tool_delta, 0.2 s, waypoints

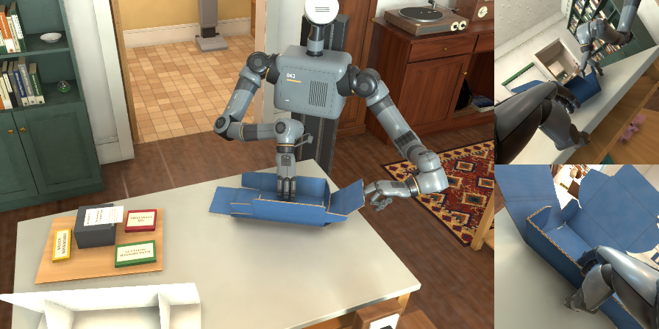R 158 1011 1268, 0 100 5, -4 5 -100, 52, tips 16 16 124, 27 84 123, 6 86 123, -15 76 121. L 424 990 1166, -50 87 -1, 87 50 -1, 48, tips 17 -14 123, 26 -79 124, 6 -79 125, -13 -40 67. Base. Camera 1829, 1 58 81, 100 -1 0

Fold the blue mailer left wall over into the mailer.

R499502511504500501510t500500500i502515500m500503502r500501500 L498501501499500499499t500500500i500500500m500500500r500500501 B500500500
